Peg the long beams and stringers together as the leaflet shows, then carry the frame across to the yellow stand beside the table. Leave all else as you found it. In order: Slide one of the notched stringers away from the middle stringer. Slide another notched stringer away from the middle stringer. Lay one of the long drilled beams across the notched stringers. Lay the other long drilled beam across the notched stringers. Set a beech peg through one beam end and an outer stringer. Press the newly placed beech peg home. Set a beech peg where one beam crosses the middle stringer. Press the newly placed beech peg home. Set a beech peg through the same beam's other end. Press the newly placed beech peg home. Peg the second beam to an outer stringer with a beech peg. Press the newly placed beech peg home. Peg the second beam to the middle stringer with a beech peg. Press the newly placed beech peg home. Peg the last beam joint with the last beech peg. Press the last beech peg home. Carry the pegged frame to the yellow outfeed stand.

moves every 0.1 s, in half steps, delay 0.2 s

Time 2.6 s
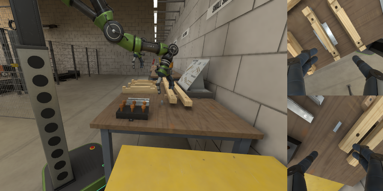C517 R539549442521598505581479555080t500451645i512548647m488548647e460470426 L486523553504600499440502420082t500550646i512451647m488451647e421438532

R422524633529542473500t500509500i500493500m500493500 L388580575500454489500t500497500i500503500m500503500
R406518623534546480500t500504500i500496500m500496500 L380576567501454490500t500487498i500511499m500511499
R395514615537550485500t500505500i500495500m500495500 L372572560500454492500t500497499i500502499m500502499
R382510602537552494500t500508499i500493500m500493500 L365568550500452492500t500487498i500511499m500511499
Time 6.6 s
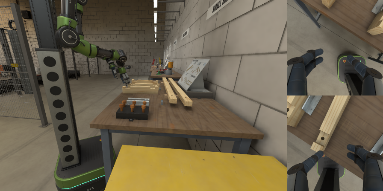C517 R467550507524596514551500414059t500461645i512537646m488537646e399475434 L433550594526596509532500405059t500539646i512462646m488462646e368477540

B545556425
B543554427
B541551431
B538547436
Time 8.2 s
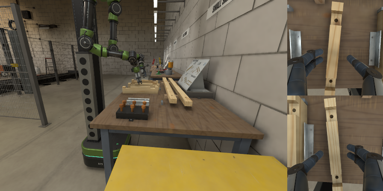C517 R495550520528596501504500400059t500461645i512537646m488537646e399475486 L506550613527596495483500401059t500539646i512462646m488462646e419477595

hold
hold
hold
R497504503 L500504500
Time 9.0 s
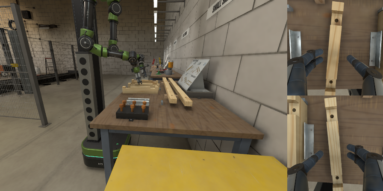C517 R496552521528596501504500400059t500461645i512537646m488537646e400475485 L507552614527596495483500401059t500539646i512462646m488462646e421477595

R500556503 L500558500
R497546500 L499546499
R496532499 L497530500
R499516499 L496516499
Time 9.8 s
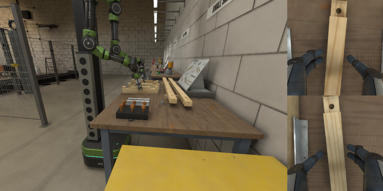C517 R496564522528596501503500400059t500461645i512537646m488537646e404476486 L507565614527596495482500402059t500539646i512462646m488462646e425477598

Rt500505500i500495500m500495500 Lt500495500i500505501m500505501
Rt500505500 Lt500495500i500505500m500505500
Rt500505500i500495500m500495500 Lt500495500i500505500m500505500
Rt500505500i500495500m500495500 Lt500495500i500506500m500506500
Rt500505500 Lt500495500i500505500m500505500
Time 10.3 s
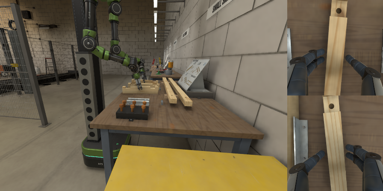C517 R496564522527596501503500400050t500466645i512533646m488533646e404476486 L507565614527596495482500402050t500534646i512467647m488467647e425477598

Rt500505500i500496500m500496500 Lt500494500i500505500m500505500
Rt500505500i500496500m500496500 Lt500494500i500506500m500506500
Rt500505500i500496500m500496500 Lt500494500i500506500m500506500
Rt500505500i500501500m500501500 Lt500499500i500501500m500501500
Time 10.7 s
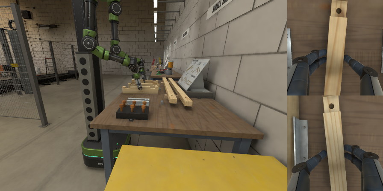C517 R496564522527596501503500400039t500472645i512528646m488528646e404476486 L507565614527596495482500402037t500527646i512473647m488473647e425477598

Rt500501500i500499500m500499500 Lt500489496i500508497m500508497
Rt500510497i500492498m500492498 Lt500479492i500516495m500516495
Rt500520492i500483495m500483495 Lt500472487i500522492m500522492
Rt500526488i500478493m500478493 Lt500473488
R497496500 L499496499i500523492m500523492
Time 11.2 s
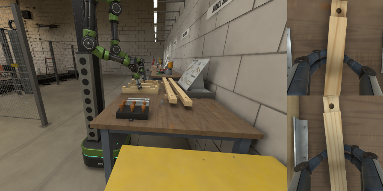C517 R496564522527596501503500400033t500476645i512527646m488527646e404476486 L507565614527596495482500402032t500524645i512475647m488475647e425477598

R497488500t500525489i500478493m500478493 L499488499
R497476497 L499474501
R498454487499500499500 L499454510501500499500
R498438473 L498438520501498499500
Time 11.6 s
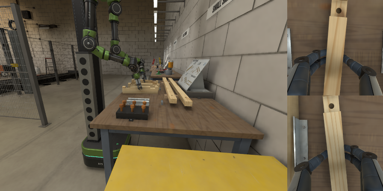C517 R496564522527596501503500400032t500478644i512526646m488527646e404476486 L508564614527596495482500402032t500523645i512475647m488475647e424477597

R498430445496502499500 L499430541504498499500
R494436417496504499500 L504432565506496500500
R495448387493506499500 L507444593507494498500
R493460369490508499500 L511456616510494498500
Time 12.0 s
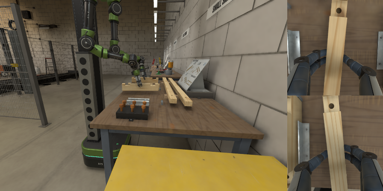C517 R496554516528596500502499400032t500478644i512526646m488527646e398475487 L508554618528596496483501401032t500523645i512475647m488475647e423477596

R496472357490510499500 L511470633513492498500
R495480353489510500500 L512480643513492498500
R495488350489508500500 L511494636513492498500
R495494350489508500500 L508504622511494500500
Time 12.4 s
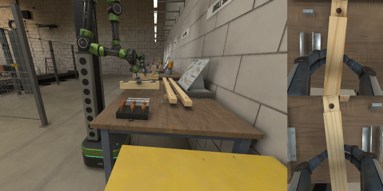C517 R495547494529596494498495400032t500478644i512526646m488527646e396474494 L510547638529596503487507401032t500523645i512475647m488475647e432477602

R493502354490508502500 L504520593510496501500
R493510366489508503500 L504530565507496501500
R495522393492506503500 L501536534
R496534421493504502500 L500530514
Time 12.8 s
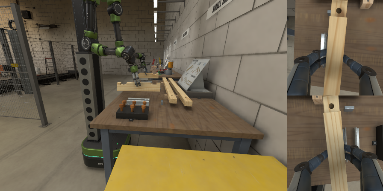C517 R494547469528595488493490401032t500478644i512526646m488527646e404476498 L512549659529595509490512401032t500523645i512475647m488475647e439476611

R496536455496504501500 L497518503503500500500
R495532479
R497518494
hold
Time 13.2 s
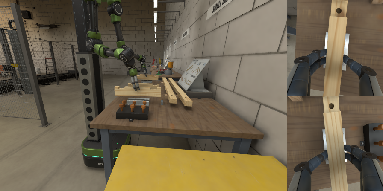C517 R494553457526595484491486401032t500478644i512526646m488527646e409477496 L513554662529595511491514401032t500523645i512475647m488475647e441476613

hold
hold
R499498499
hold
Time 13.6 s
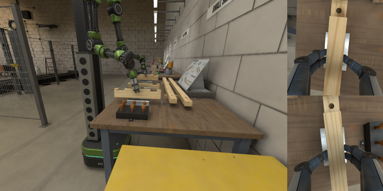C517 R494554456526595484491486401032t500478644i512526646m488527646e409477496 L512555662529595511491514401032t500523645i512475647m488475647e441476612

Rt500524490
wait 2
R501508501 L497508500t500475490
R503516503 L500516500
R503522503 L500522500
R501520501 L500520500501498499500
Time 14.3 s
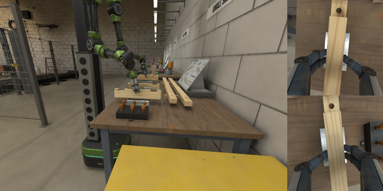C517 R494556456526595484491486401032t500478644i512526646m488527646e410477496 L512556662529595511491514401032t500523645i512475647m488475647e441475613

R500514503499500499500 L497514497
L496506496
R497502503 L497500494499500499500
R497500503503500500500 L497500494497500500500
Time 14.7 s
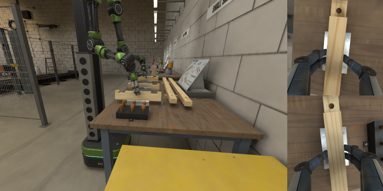C517 R495559457526595483490485402032t500478644i512526646m488527646e411477495 L513559662529595512492515401032t500523645i512475647m488475647e442475613

R499504499508500500500 L497502500490500502500
R498506493514500500500 L499506504484500502500
R497514489518500498500 L499512510482500502500
R497518489518500498500 L499518510482500502500
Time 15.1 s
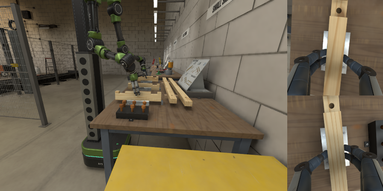C517 R495560457526595486490488401032t500478644i512527646m488527646e412477494 L513560662529595508492511401032t500523645i512475647m488475647e443475615

R496520490516500498500 L497520509484500502500
R498520493511500500500 L499518504489500500500
R501514496 L503512503
R507506496 L508506500
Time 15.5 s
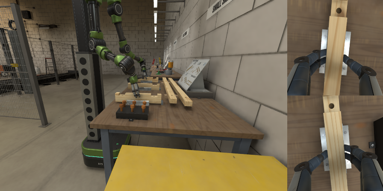C517 R495564455527596495490498400032t500478644i512527646m488527646e416477492 L513564663528596499491501400032t500523645i512475647m488475647e448472622

R506500497
hold
hold
R504502499t500518494i500482495m500482495 L501502499t500481493i500518494m500518494
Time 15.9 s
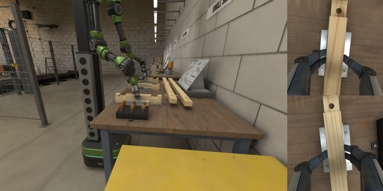C517 R495564455527596496490499400032t500478644i512526646m488527646e418477491 L514565663528596498491501400032t500523645i512475646m488475646e450472624

Rt500506498i500494499m500494499 Lt500493498i500506498m500506498
Rt500499500i500501500m500501500 Lt500501500i500499500m500499500
Rt500498500i500502500m500502500 Lt500502500i500498500m500498500
Rt500498500i500503500m500503500 Lt500503500i500497500m500497500
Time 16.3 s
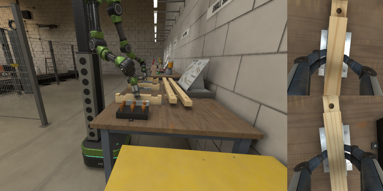C517 R495564455527596496490499400034t500476645i512527646m488527646e418477490 L514565663528596498491501400034t500525645i512474646m488474646e450471624

Rt500497500i500504500m500504500 Lt500503500i500496500m500496500
Rt500486500i500510500m500510500 Lt500512500i500489500m500489500
Ri500508500m500508500 Li500491500m500491500
Rt500491500
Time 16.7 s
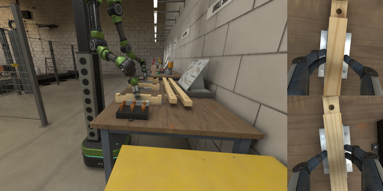C517 R496565455527596496490499400045t500470645i512532646m488532646e418477490 L515565663528596498491500400045t500530645i512468647m488468647e450471624

Lt500504501
R499498499 L499496499
R499488499t500499501 L500486500
R499474499 L500472500
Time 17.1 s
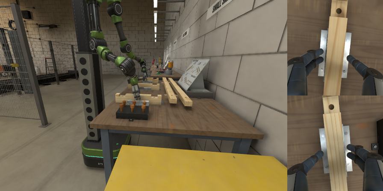C517 R496565455527596496490499400059t500462645i512537646m488538646e418477490 L514565663528596498491500400060t500539646i512463646m488463646e450471624

R499446499 L499444499
R500420494501502499500 L500416497499496501500
R507396484503512500500 L511388488494486503500
R516386471503524503500 L525372480489472509500
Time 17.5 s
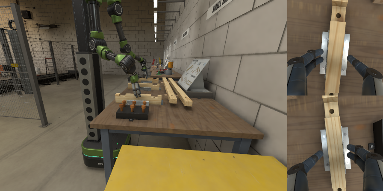C517 R496557455527596496490499401060t500461646i512537646m488538646e416477492 L514557663528596498492500400060t500540646i512462646m488463646e447473621

R532388453506538506500 L540378470482456513500
R544398437509552508500 L555392464478444517500
R555414423511562508500 L561416456475436520500
R559430416511570508500 L566434455476434522500
